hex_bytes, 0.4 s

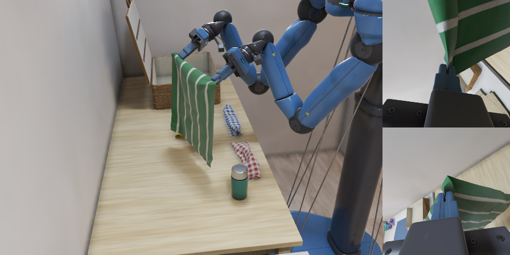R -65 482 1352, -76 47 -45, -7 62 78, 2. L 58 499 1140, -78 43 -45, 52 85 -9, 2. Base. Camera 926, -3 52 86, 100 6 0

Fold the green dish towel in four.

7BB85B7EB800800800FFF8318667E1800800800FFF800800800
